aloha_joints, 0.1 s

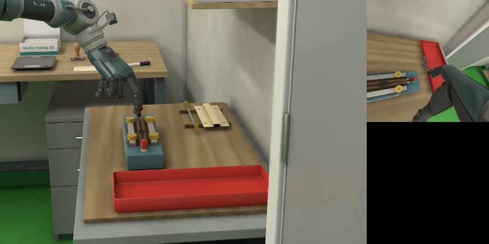R joints -4 89 -15 128 47 -66 90, 413 -343 188, -4 17 -99, 79 -60 -13, 96, tips 15 -12 123, 23 106 124, 6 106 125, -10 41 66, -21 39 60. Torso joints 789. Base. Camera 415 -1785 623, 10 94 -32, 99 -11 0
[-0.067, 1.556, -0.268, 2.242, 0.813, -1.156, 1.570, 1.00, 0.015, -0.012, 0.123, 0.023, 0.106, 0.124, 0.006, 0.106, 0.125, -0.010, 0.041, 0.066, -0.021, 0.039, 0.060, 0.789, 0.000, 0.000, 0.000]

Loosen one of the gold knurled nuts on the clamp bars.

[0.130, 1.422, -0.465, 2.225, 0.787, -1.292, 1.667, 1.00, 0.015, -0.012, 0.123, 0.023, 0.106, 0.124, 0.005, 0.106, 0.125, -0.010, 0.041, 0.066, -0.020, 0.038, 0.060, 0.791, 0.000, 0.000, 0.000]
